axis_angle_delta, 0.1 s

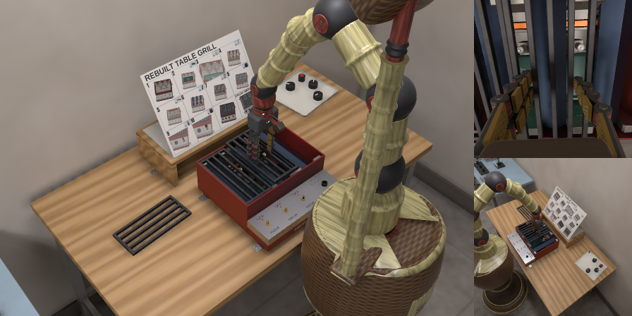R 475 -62 172, 0 0 -100, -12 -99 0, 59. Base. Camera -389 1013 1503, 48 -53 -70, -74 -67 0

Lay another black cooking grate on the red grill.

position: 0.0 0.0 -0.5; rotation: -0.02 -0.88 -0.48 0.1; gripper: 4.9
